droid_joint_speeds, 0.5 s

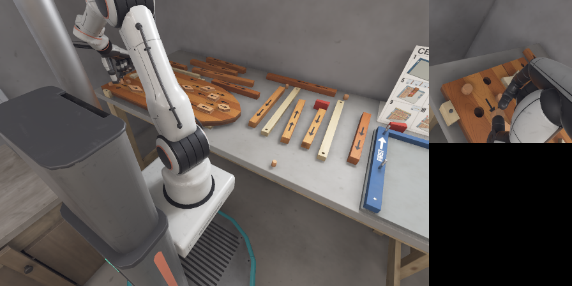R joints -75 18 97 -52 52 55, 305 598 934, 0 -1 -100, 87 49 -1, 6, tips 25 46 155, 25 82 157, 9 65 89, -15 61 80, -31 60 72. Torso joints 421. Base. Camera -234 -299 1409, 60 41 -69, 55 -83 -1

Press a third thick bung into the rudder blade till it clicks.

[-0.06, 0.14, -0.12, -0.03, 0.01, 0.05, 1.00, 0.000, 0.000, 0.000, 0.000, 0.000, 0.000, 0.000, 0.000, 0.000, 0.000, 0.000, 0.000, 0.000, 0.000, 0.000, 0.000, 0.000, 0.000, 0.000]
